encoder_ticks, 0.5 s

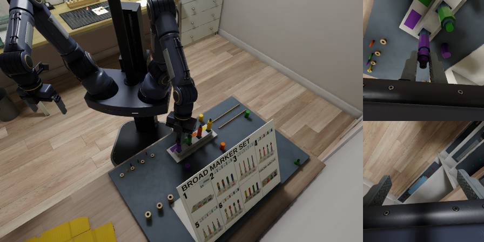R joints -29 8 -16 101 -18 78 18, 390 -200 1077, 0 0 -100, 0 100 0, 110. L joints -49 19 -77 113 15 44 -52, 417 322 975, 24 -7 -97, 29 96 0, 19. Torso joints 495. Base. Camera 905 366 1726, -62 -4 -78, -9 100 2
1718,2135,1871,3192,1844,2931,2256,110,1485,2269,1178,3330,2219,2545,1462,19,495,0,0,2048

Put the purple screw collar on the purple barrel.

1718,2135,1871,3192,1844,2931,2256,110,1479,2267,1173,3327,2215,2550,1466,16,495,0,0,2048
